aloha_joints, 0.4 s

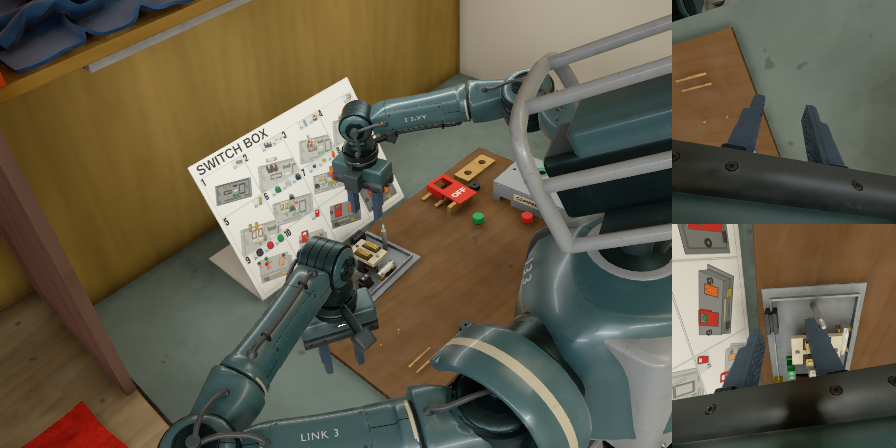R joints 99 13 -110 54 -72 80 114, 600 -110 107, 0 0 -100, -97 -25 0, 42. L joints 94 57 -87 130 95 -93 45, 340 199 142, 0 0 -100, 46 89 0, 39. Torso joints 394. Base. Camera -182 577 957, 61 -47 -64, -68 -72 -12
[1.633, 1.003, -1.519, 2.274, 1.662, -1.627, 0.794, 0.35, 1.724, 0.225, -1.925, 0.947, -1.260, 1.400, 1.986, 0.38, 0.394, 0.000, 0.000, 0.000]

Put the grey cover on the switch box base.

[1.634, 1.003, -1.519, 2.274, 1.663, -1.628, 0.795, 0.35, 1.833, 0.471, -1.932, 1.295, -1.274, 1.412, 1.641, 0.38, 0.394, 0.000, 0.000, 0.000]
